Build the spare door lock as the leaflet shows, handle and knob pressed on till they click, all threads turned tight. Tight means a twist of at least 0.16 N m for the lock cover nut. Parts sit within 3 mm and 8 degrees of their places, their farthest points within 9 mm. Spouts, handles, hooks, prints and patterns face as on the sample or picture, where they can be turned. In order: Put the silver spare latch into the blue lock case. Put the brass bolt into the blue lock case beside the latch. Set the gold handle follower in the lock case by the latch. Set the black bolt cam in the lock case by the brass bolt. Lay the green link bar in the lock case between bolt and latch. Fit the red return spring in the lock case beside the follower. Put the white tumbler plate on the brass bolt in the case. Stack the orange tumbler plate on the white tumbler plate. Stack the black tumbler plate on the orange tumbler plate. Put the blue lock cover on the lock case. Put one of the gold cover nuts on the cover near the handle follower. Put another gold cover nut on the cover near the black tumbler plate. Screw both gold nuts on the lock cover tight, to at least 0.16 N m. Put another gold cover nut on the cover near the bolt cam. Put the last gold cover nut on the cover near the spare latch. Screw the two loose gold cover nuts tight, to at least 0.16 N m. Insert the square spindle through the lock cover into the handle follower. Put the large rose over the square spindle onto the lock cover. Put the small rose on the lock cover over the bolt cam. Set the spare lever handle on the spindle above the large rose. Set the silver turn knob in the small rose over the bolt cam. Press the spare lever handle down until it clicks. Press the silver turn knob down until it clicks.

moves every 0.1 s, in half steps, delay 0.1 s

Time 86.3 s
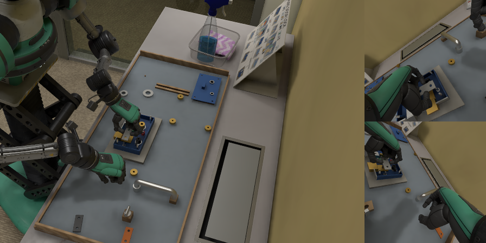C546 R465742424500600500595500533010t515529625i515564626m506543574r490541566l478540559e364679391 L473754478498600491403501525009t517470606i518436607m506456564r490459558l478459552e440729572

L497518499500502500500
L500512500
hold
L500500500
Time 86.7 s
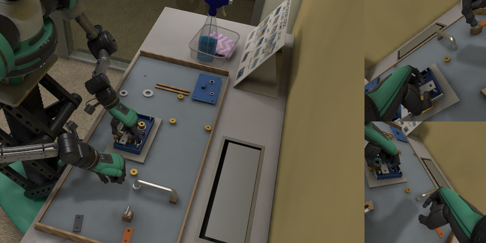C546 R465742424500600500595500533010t515529625i515564626m506543574r490541566l478540559e364679391 L471758477498600491404501528009t517470606i518436607m506456564r490459558l478459552e439730572

hold
L500500500498500501500
L501500502493500505500
L503500501489498506500
L503502501486498507500
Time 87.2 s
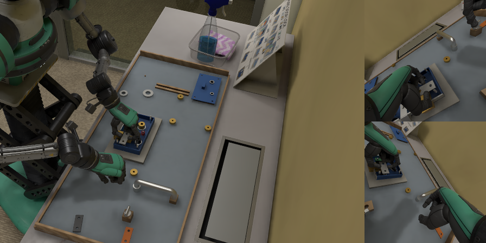C546 R465742424500600500595500533010t515529625i515564626m506543574r490541566l478540559e364679391 L471758477496599488404500527009t517470606i518436607m506456564r490459558l478459552e439730573

L501502502488498507500
L501502502491500505500
L503502501496500501500
L503504501
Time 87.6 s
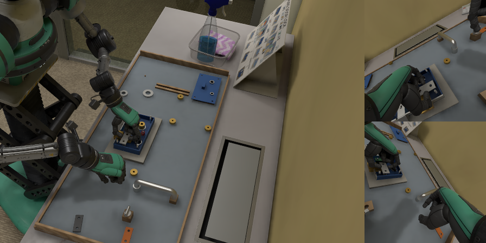C546 R465742424500600500595500533010t515529625i515564626m506543574r490541566l478540559e364679391 L472759477492598480404498527009t517470606i518436607m506456564r490459558l478459552e437731576

L500506500
hold
L498502501
hold
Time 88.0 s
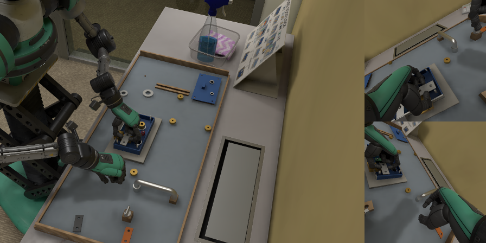C546 R465742424500600500595500533010t515529625i515564626m506543574r490541566l478540559e364679391 L472760477493598480404498527009t517470606i518436607m506456564r490459558l478459552e437731577

L500500500
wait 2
L500500500r500499500
Lt500499500i500501500
Lt500501500i500499500r500501500
Lt500502500i500498500r500501500
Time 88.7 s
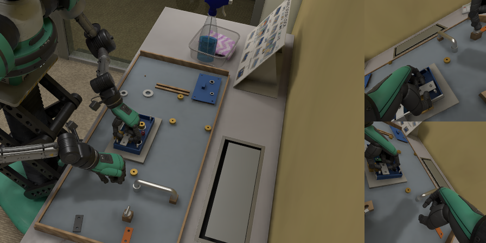C546 R465742424500600500595500533010t515529625i515564626m506543574r490541566l478540559e364679391 L472760477493598480404498527009t517470607i518436608m506456564r490458558l478459552e437731577

Lt500503500i500497500
Lt499504500i499496500m500501504r500500502l500501503
Lt500503500m500500506r500501506
Li499498500m500500506
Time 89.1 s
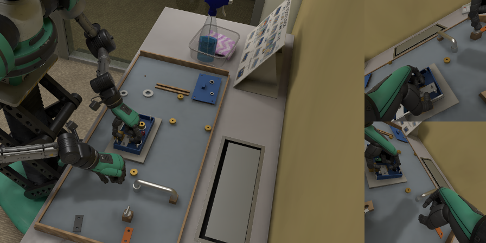C546 R465742424500600500595500533010t515529625i515564626m506543574r490541566l478540559e364679391 L472760477493598480404498527015t517474607i518432608m506456567r490459559l478460554e437731577

Lm500500506r500500504l500500502
Lr500500502
L500496500r500500502l500500502
L500484500r500500502
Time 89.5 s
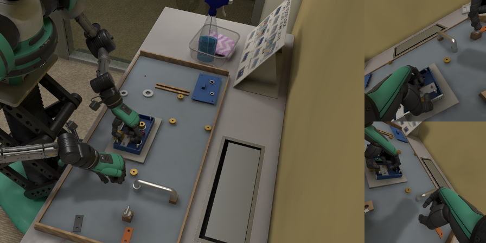C546 R465742424500600500595500533010t515529625i515564626m506543574r490541566l478540559e364679391 L472760477493598480404498527016t517475607i517431608m506457573r490460564l478460556e437731577

L500472500l501500502
L498470501
L498474501
Ll500501501
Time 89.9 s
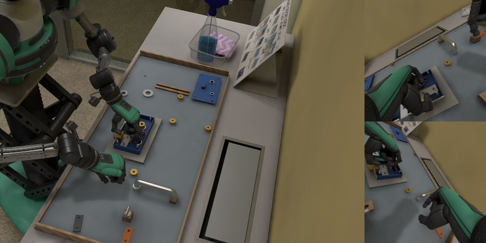C546 R465742424500600500595500533010t515529625i515564626m506543574r490541566l478540559e364679391 L472755477493598480404498527016t517475607i517431608m506457574r490460566l479460558e438731576

L500494500
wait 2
Rt500499500i499502500
Rt500491502i499512502
Rt500476502i499527502
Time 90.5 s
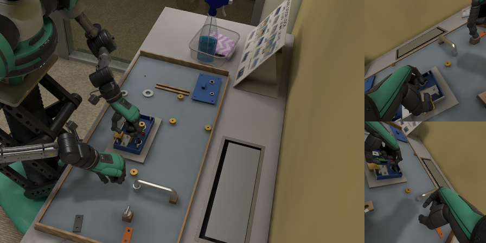C546 R465742424500600500595500533011t515528625i515566626m506543574r490541566l478540559e364679391 L472754477493598480404498527016t517475607i517431608m506457574r490460566l478461559e438730576

Rt501466499i500534498
Rt501469497i501527496
hold
Rt500492498
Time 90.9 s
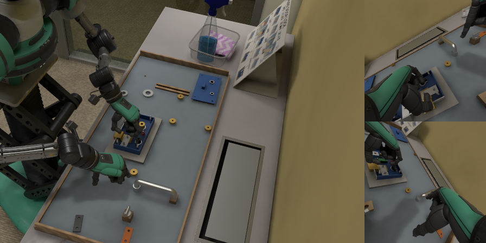C546 R465742424500600500595500533065t515492624i515601625m506543574r490541566l478540559e364679391 L472754477493598480404498527016t517475607i517431608m506457574r490460566l478461559e438730576

Ri500503499
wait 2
R503504490500504500500t500505501i500494501 L505488507500502500500
R508508480500508500500t500511501i500489501 L509476520502506499500
R514514467500514500500t500512501i500489501 L521468546506514498500e523478545
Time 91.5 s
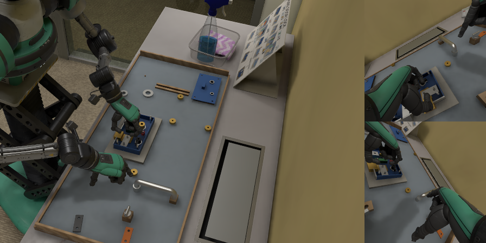C546 R466742423500600500595500532069t515489623i515603624m506543574r490541566l478540559e364679391 L472753478492598480404498527016t517475607i517431608m506457574r490460566l478461559e438730576

R517518460500518500500t500511499i500488494 L530468570508524497500
R522522449500522500500t500510493i500487487 L537470589507528495500
R524524442498524501500t500512485i501487483 L539474594509530495500
R526526437498526501500t500511484i501490488 L539476594509530495500
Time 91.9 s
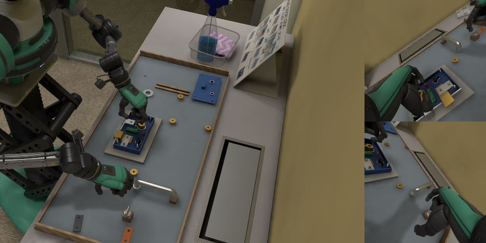C546 R469746415500600501598500520044t516505623i515584619m506543574r490541566l478540559e366681391 L478746491492599486409499541016t517475607i517431608m506457574r490460566l478461559e442724589

R527528435500528500500t501509489i501491495 L539478594509530495500
R526528437500528500500t500505495i500497499e520518503 L539480594509530495500
R524526442500526500500i500497500 L539482594509530495500
R523524447498522501500t500502500i500499500 L538486593506530493500
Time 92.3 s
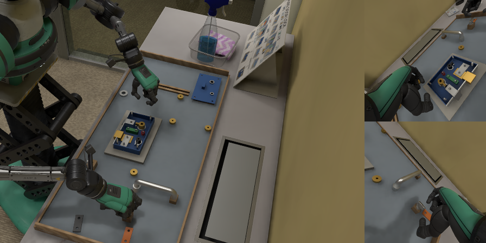C546 R475752401500600501600500500025t516518607i517573607m506543574r490541566l478540559e369686392 L486742511495600494420499559016t517475607i517431608m506457574r490460566l478461559e442713608

R519524453497520499500t500502500i500497500m500500499 L537492589506528493500
R515522465497516499500i500499500m499500500 L529498574504524494500
R508520476500512500500t500500499m499500500 L523504558503518497500
R507518485500506500500t501503499i501497499m500500499r500500499l500500499 L515510535503510497500
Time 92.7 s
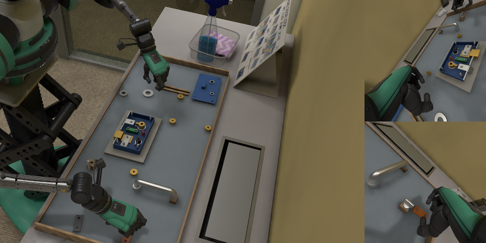C546 R479757391500600501599500486022t516520606i517571607m506543574r490541566l478540559e373690393 L493740530499600499433500574016t517475607i517431608m506457574r490460566l478461559e438700623

R505516490500504500500t500501500i500499500m501500500r500500501l500499500 L506514517502504499500
R502516495t500503500i500498500m501500499r500500499l501500500 L502510506500502500500
R499514498t500501501i499502501m500500501r500500501 L501504502
R500508500
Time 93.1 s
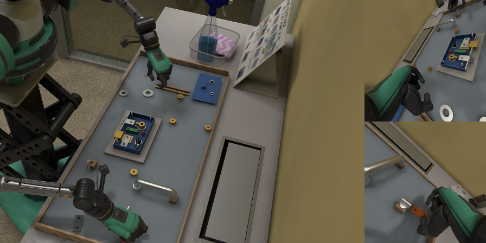C546 R480760389500600501598501482020t516522606i517569607m506543574r490541566l478539559e375692394 L496742535500600500437500578016t517475607i517431608m506457574r490460566l478461559e437697626

Ri500502500l500500501
hold
hold
R498508501497500499500
R496518501
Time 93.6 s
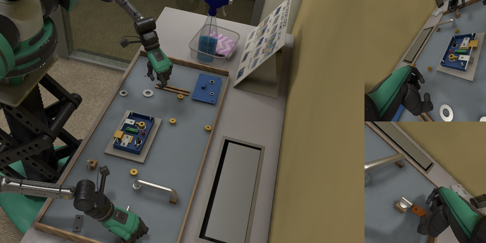C546 R480762389500600501598501482019t516523607i517571607m506543574r490541566l479539560e375693394 L496742535500600500437500578016t517475607i517431608m506457574r490460566l478461559e436697626

R497526503
R498526501
R498522501
R500514500
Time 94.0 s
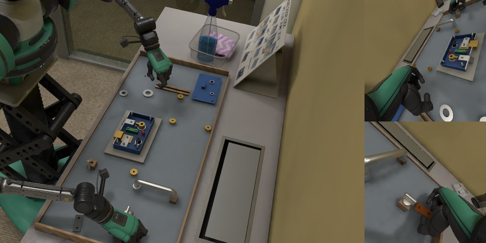C546 R480766389500600500598500482019t516523607i517571607m506543574r490541566l479539560e375694395 L496742535500600500437500578016t517475607i517431608m506457574r490460566l478461559e437697626

R500506500
R500504500
hold
hold
Rt501505500i500496501
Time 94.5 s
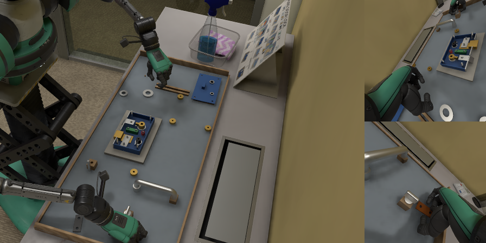C546 R480768389500600500598500482019t516523607i517571607m506543574r490541566l479539560e375695395 L496742535500600500437500578016t517475607i517431608m506457574r490460566l478461559e436697626

hold
Ri500495501
Ri500495500
Rt500501500i501495500
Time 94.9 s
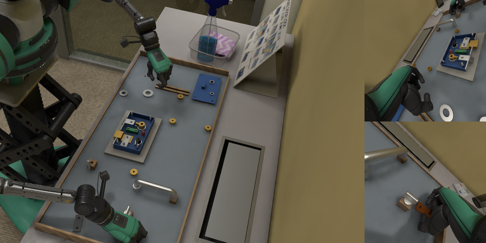C546 R480768389501600500598499482013t517527607i517568608m506543574r490541566l479539560e375695395 L496742535500600500437500578016t517475607i517431608m506457574r490460566l478461559e436697626

Rt500502500i501495500
Rt500502500i500495500
Rt500498500i500495500
Rt500499500i500499500
Rt500502499i500498499m500500498r500500498l500500498
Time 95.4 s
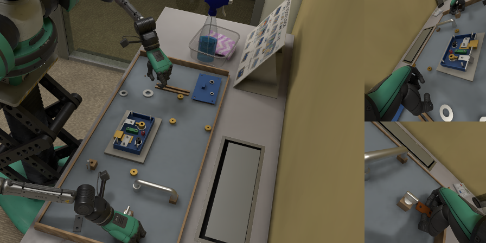C546 R480768389501600500598499482010t517528606i518563608m506543574r490541566l479539560e375695395 L496742535500600500437500578016t517475607i517431608m506457574r490460566l478461559e436697626

Rt500504499m500500497r500500497
Rt501504499i501497499m500500497l501500497
Ri501496499m500500497r500500497
Rt500503499m500500497r500500497l501500498
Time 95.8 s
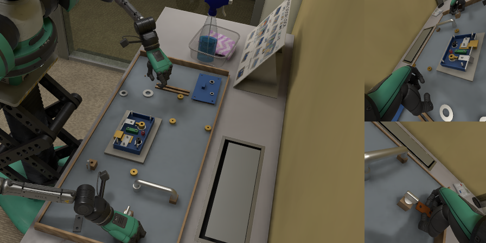C546 R480768389500600500598500482009t518529606i518563607m506543571r490541563l479539557e375695395 L496742535500600500437500578016t517475607i517431608m506457574r490460566l478461559e436697626

Rm500500497r500500497l500500498
R498500501m500500497r500500497l500500498
R498492501
R498476501m500500497r500501498l500501498
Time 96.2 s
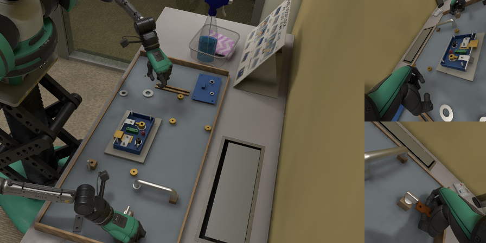C546 R480768389500600500598500482009t518529607i518563608m506544567r490540560l479539555e375695395 L496742535500600500437500578016t517475607i517431608m506457574r490460566l478461559e436697626

R501454502
R498432513
R497414533502502499500m500501499r499501499l500501499
R495412555
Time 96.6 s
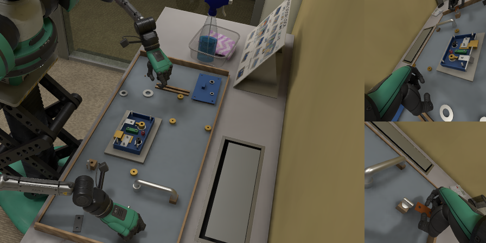C546 R479757391500600500598500482009t518529607i518563608m506544565r490541558l479540553e374692394 L496742535500600500437500578016t517475607i517431608m506457574r490460566l478461559e437697626

R491424576502502499500
R490440589504502501500
R490456600504504501500
R489470604504504501500e513504502
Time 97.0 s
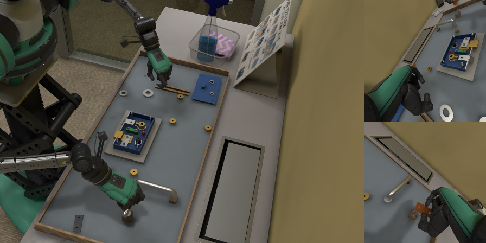C546 R477743408501600502598499480009t518529607i518563608m506544564r490542558l478541552e371687392 L496742535500600500437500578016t517475607i517431608m506457574r490460566l478461559e437697626

R489480609504504499500
R489488609504502499500
R487496611504502501500
R487498611504502501500
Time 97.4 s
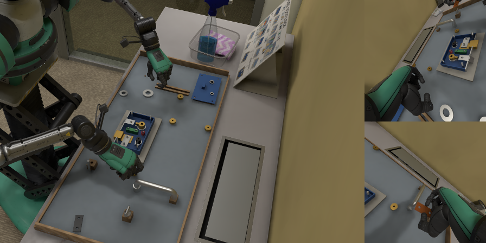C546 R475739430502600504597499477009t518529607i518563608m506544564r490542558l478541552e374690393 L496742535500600500437500578016t517475607i517431608m506457574r490460566l478461559e436697626

R489500610504504499500
R489504610504504499500
R487508611504502499500
R486514607504502501500
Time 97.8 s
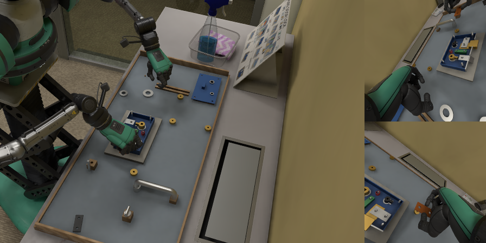C546 R473739450503600506597499475009t518529607i518563608m506544564r490542558l478541552e383700398 L496742535500600500437500578016t517475607i517431608m506457574r490460566l478461559e437697626

R487520605504502501500e550550548
R490530589504502499500e538542546
R493542562
R495552534
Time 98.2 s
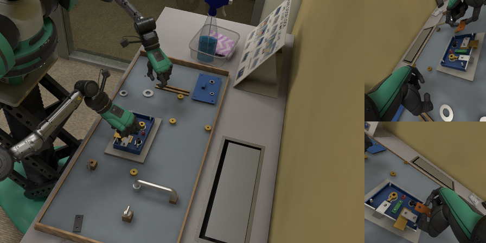C546 R471745473504599509596499473009t518529607i518563608m506544564r490542558l478541552e393711408 L496742535500600500437500578016t517475607i517431608m506457574r490460566l478461559e436697626

R497560514
R499554503
R498538501
R500518500
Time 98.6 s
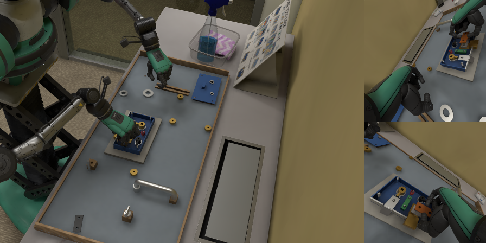C546 R470756476504599509596499473009t518529607i518563608m506544564r490542558l478541552e392716412 L496742535500600500437500578016t517475607i517431608m506457574r490460566l478461559e436697626

R500506500
hold
hold
R499504498510500498500
R499506496518500498500
